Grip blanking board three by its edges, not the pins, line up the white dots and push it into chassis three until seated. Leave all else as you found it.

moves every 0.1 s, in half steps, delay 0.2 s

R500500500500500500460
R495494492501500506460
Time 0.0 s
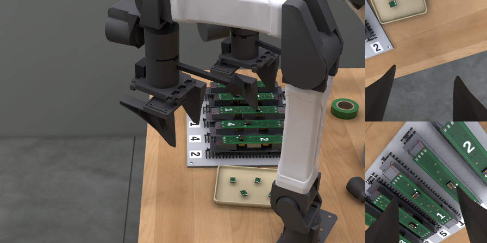C535 R540669508502600500447501415075 L499653456504600499446501416075

R484486477504500518460
R475492466510500525472
R471506459512500525500
R473508462512500523500
R475506468510500521500
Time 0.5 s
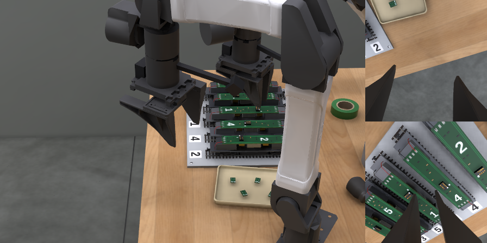C535 R537670502490599507447501415023 L499653456504600499446501416075

R482506474509500515500
R488508481505500510500
R489508485
hold
hold
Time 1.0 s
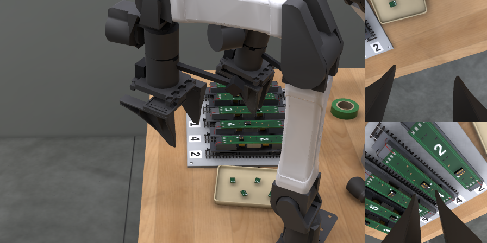C535 R535669498481598511448500415023 L499653456504600499446501416075

R492506495502502502500
hold
hold
R490514479504492504500 L491500485
R480524452507480509506 L479500464
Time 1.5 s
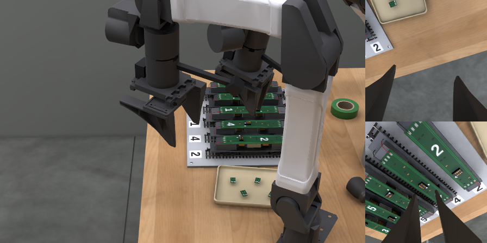C535 R535669497481597512448500415023 L499653456504600499446501416075

R468530425511466515500 L471500443502500502500
R458532408512458523500 L468500429
R456538404510456527500 L471500421
R459548410508456525500 L473500415
R466548423506462523500 L478500424502502500500
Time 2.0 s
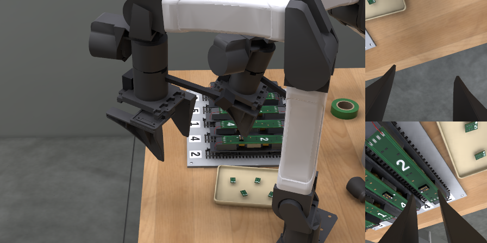C535 R527676479463592510475501403029 L493653440503600500447501415075

R470538431502470520500 L483502438
R480532450501478514500 L489502461
R493538469503484506500
R499536484
R502532496
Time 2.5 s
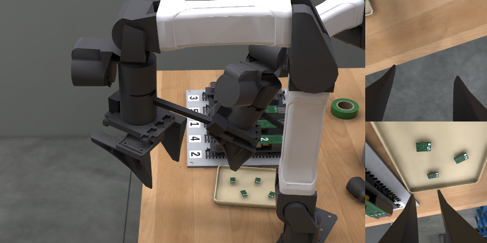C535 R522681467451587502494499400029 L491653430503600500447502415075

R502526500506498499500
hold
hold
R500514502504498500500
R498500500502498504500
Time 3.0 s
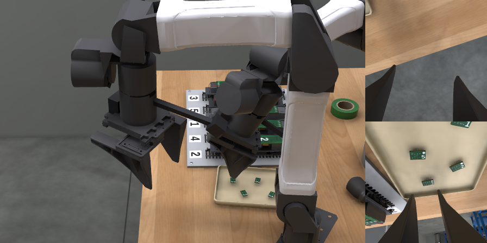C535 R522683466451587502495500400029 L491653430503600500447502415075

R498490496498498506500
R498486496497498508500
R497484494
R493480491495496510500
R493478491
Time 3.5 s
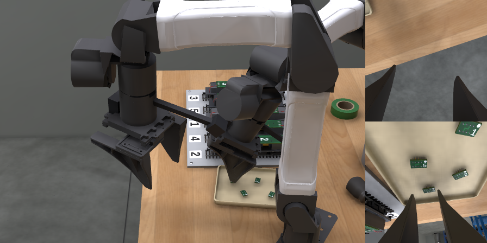C535 R522686466450586503496501400029 L491653430503600500447502415075

R495482494
R497486494498498506500
hold
hold
hold
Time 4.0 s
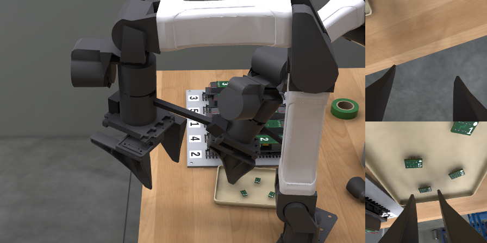C535 R521686465447585500497498400029 L491653430503600500447502415075

R502498500500498502500
R504508500500496498500
R504506498500496498500
R504502494
hold
hold
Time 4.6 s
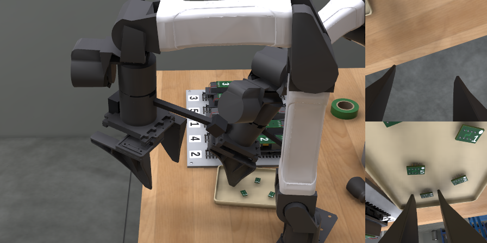C535 R522688465448586500498499400029 L491653430503600500447502415075

R502498498
R502494496498496498500
R504494494
R505492492
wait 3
R502498496498498500489
R500500498500500500484
hold
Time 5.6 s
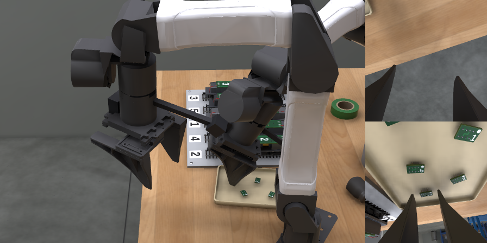C535 R522687465448585500498499400019 L491653430503600500447502415075

hold
hold
R499456512498484502500
R500416528496466502500
R510396549496450502500
R512400567494442501500
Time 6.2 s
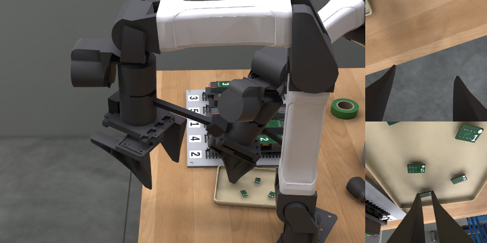C535 R521685467449586497504499400015 L491653430503600500447502415075

R515422586494438503500
R514450598494436503500
R521476610496434502500
R524492616496430500500
R531496627498428498500
